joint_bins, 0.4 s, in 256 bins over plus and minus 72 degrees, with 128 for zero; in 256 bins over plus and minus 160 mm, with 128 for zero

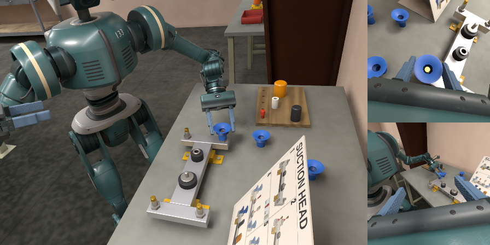R joints 2 51 37 120 -42 91 -52, 304 -274 1187, 11 98 -18, 98 -7 20, 110. L joints 18 49 -27 127 -132 64 9, 461 167 948, 58 -44 -68, -62 -79 -1, 57. Torso joints 418. Base. Camera 984 -350 1500, -67 48 -57, 64 75 -13

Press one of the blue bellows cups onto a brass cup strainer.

128 128 128 128 128 128 128 255 130 128 128 128 129 130 128 164 128 128 128 128
